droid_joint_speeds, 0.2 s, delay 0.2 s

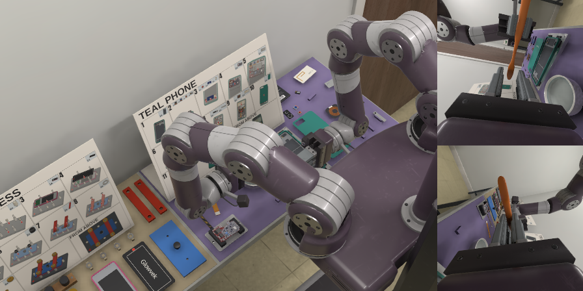R joints -3 55 57 87 -87 -91 72, 272 47 134, 0 100 -1, 1 1 100, 11. L joints 20 66 32 86 -110 -88 87, 358 73 134, 0 -100 -1, -1 1 -100, 30. Torso joints 801. Base. Camera -296 679 1401, 48 -35 -81, -63 -77 -4

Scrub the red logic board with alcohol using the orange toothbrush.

[0.00, 0.00, 0.00, 0.00, 0.00, 0.00, 0.00, 0.92, -0.03, 0.01, -0.01, -0.01, 0.01, -0.01, 0.02, 0.73, 0.000, 0.000, 0.000, 0.00]
